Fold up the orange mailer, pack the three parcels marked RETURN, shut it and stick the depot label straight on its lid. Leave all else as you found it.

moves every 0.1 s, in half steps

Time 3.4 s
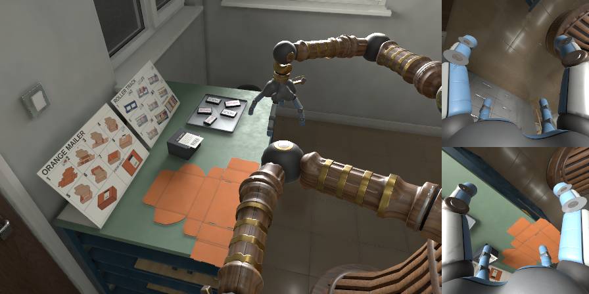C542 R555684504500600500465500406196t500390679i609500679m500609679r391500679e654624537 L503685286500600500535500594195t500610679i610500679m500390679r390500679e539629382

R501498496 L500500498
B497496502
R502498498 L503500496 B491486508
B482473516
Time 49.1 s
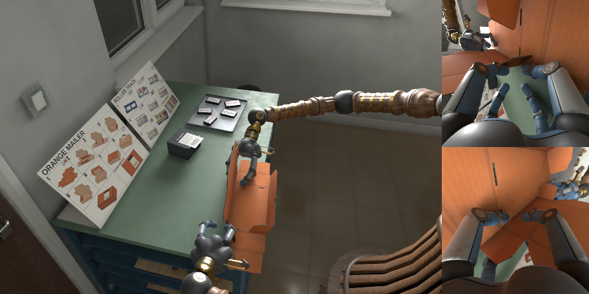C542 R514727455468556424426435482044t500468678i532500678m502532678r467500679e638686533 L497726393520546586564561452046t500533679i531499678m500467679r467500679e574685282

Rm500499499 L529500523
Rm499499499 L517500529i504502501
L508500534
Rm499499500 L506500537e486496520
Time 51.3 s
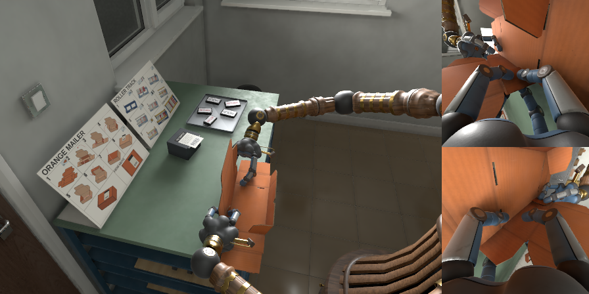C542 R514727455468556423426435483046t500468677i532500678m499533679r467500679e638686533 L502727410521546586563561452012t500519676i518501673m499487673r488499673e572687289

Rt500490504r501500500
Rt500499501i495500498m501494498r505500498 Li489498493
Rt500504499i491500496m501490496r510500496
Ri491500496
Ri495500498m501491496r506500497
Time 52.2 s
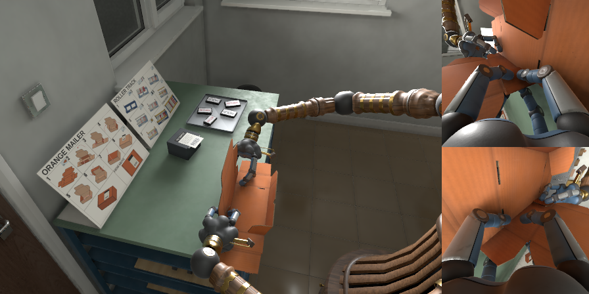C542 R514728455468556424426434483038t500474676i528500677m499531678r472500677e638686533 L502727410521546586563561452012t500518676i519501673m499487673r488499673e572687289

Ri504500501m501500500r498500501 Lt499489493
Rr498500501 Lt499489493
Rt500494503i502500501r498500501 Lt499492495i492496495m500508495r509502494
Rr499500500 Lt499490494i490496494m500510494r510502493
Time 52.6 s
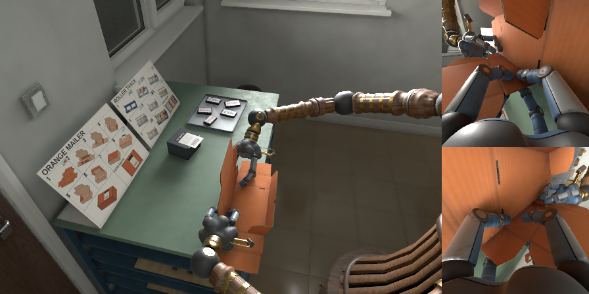C542 R514728455468556423426434483039t500473676i531500678m499532678r470500678e638687533 L502727410521546586563561452012t500518676i519500673m499487673r488499673e572687289

Rt500495502i499500500m501498499r500500499 Lt499492495i491496495m500508496r509503495
Rt500496502m501497499r502500499 Lt499494497i495496497m500504498r505503497
Rt500495502m501498500r501500500 Lt499494497
Lt499494497
Lt499495497i496497498m500504498r504502498
Lt500498499i499499499m500501499r501501499
Rm501499500r499500501 L504498499t500501500i501500500m500499500r499500500
Ri501500501 L506498499t500501500i501500500m500499500r499500500
Rt500494503 L506498499t500502500i502500500m500498500r498500500
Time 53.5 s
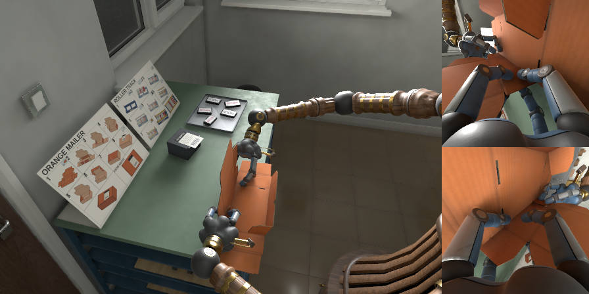C542 R514728455468556423426435483039t500473676i530500678m499532679r470500678e638686533 L502726410521546586563561452016t500520677i520500673m498485674r486499674e572687288

L506498499t500502500i503500500m501497500r498500500
L506498499t500507500i508500501m501491501r491501501
Rr499500500 Lt500509501i515499504m502485503r484502503e496494501
Rm501500500 L505498495t500509502i518499506m502482505r481502505
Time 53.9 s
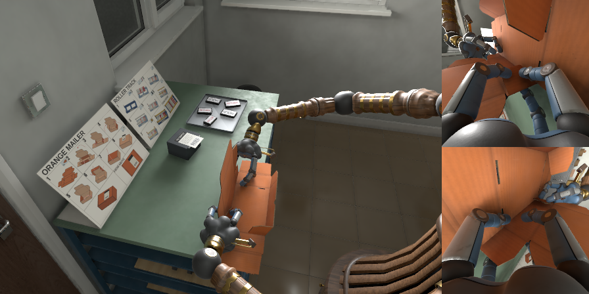C542 R514728455468556424426435482039t500473676i531500679m499532679r469500679e638686533 L503727410521546586563561452030t500526677i527501674m499477675r479499675e573687287

L498498473i517499506m501490504r489501504
L492500450t500503501i513499504
L488498437i502500501
L486498437i496500499e505490483
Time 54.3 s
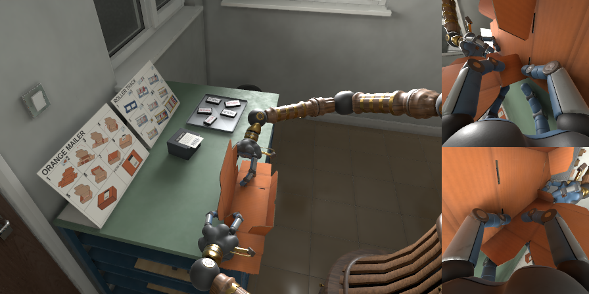C542 R514728455468556424426435482040t500473676i531500679m499532679r469500679e638686533 L501726400520546586563561452046t500532678i544500680m500467679r467500679e575687283

L488498439
L494498438t500498500i495500499m500503500r502500500
L523498435500494500500t500492500i491500499m500508500r508500500
L552498430502488500500t500489500i487500500m500512500r512500500e572524425
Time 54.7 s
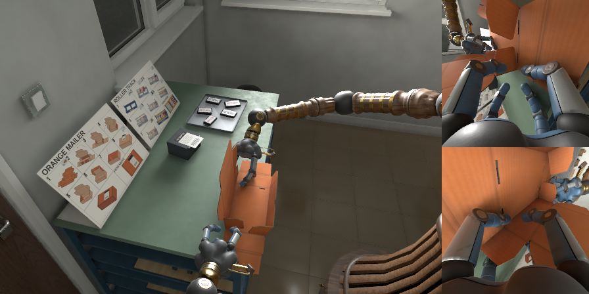C542 R514728455469556423426435483040t500473676i531500679m499532679r469500679e638686533 L501726387519546587564561454041t500530679i537500679m500469679r469500679e580687276

L571496429504486501500t500496500i488500500m500505500r507500500e591528416
L579494430504486501500t500495500i488500500m500506500r506500500e600532424
L581494430504484501500t500497499i496500498m500505498r504500498e607532433
L580496432504484501500t500491496i491500494m500513494r512500494e611530442
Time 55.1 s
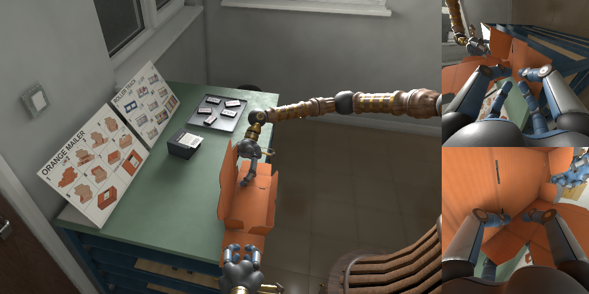C542 R514728455469556423426435482040t500473676i531500679m499532679r469500679e638686533 L517725371507544590569563464024t500522679i523500679m500478679r478500679e603694257

L578500432502486500500t500499500i498500499m500502499r502500499e612528450
L574508433502486500500t500496498i491500497m500507497r507500497e612528460
L552538444502482500500t500493496i486500494m500511494r511500494e603534481
L525570458502476500500t500502502i501500503m500496503r496500503e586542504
